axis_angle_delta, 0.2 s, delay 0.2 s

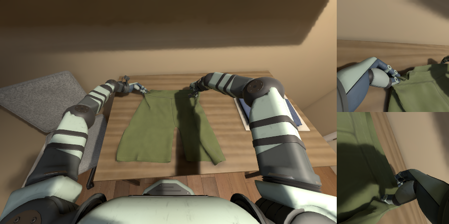R 689 -166 804, 6 -17 -98, 94 33 0, 44, tips 14 16 106, 17 75 105, 3 70 106, -11 73 103. L 690 145 825, -16 -87 -47, -94 0 33, 0, tips 9 -33 105, 18 -40 105, 3 -43 107, -11 -38 102. Base. Head 0 55. Camera 129 1 1400, 57 0 -82, 0 -100 0

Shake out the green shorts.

right position: 0.2 0.0 0.1; gripper: 7.7; thumb: -0.2 -3.0 -0.5; index: 0.0 0.2 0.0; middle: 0.0 0.7 -0.1; ring: 0.0 0.2 0.0
left position: 0.0 0.0 0.0; thumb: 0.8 -3.3 -1.8; index: -0.3 2.0 -1.0; middle: 0.1 1.3 -0.7; ring: 0.0 -0.1 0.1
base: 0.0 0.0 0.0
